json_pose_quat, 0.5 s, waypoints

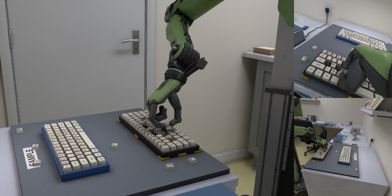R 302 -296 46, 15 30 -94, 87 -50 -2, 4, tips 18 32 107, 18 58 108, 7 43 68, -10 41 60. Base. Camera 1007 102 364, -80 -53 -28, -55 83 1
{"arm": {"position": [0.302, -0.296, 0.046], "rotation": [0.093, -0.855, -0.491, -0.141], "gripper": 0.004, "thumb": [0.018, 0.032, 0.107], "index": [0.018, 0.058, 0.108], "middle": [0.007, 0.043, 0.068], "ring": [-0.010, 0.041, 0.060]}, "base": [0.000, 0.000, 0.000]}

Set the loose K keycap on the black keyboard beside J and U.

{"arm": {"position": [0.303, -0.297, 0.046], "rotation": [0.092, -0.854, -0.492, -0.142], "gripper": 0.002, "thumb": [0.017, 0.033, 0.105], "index": [0.019, 0.054, 0.106]}, "base": [0.000, 0.000, -0.032]}
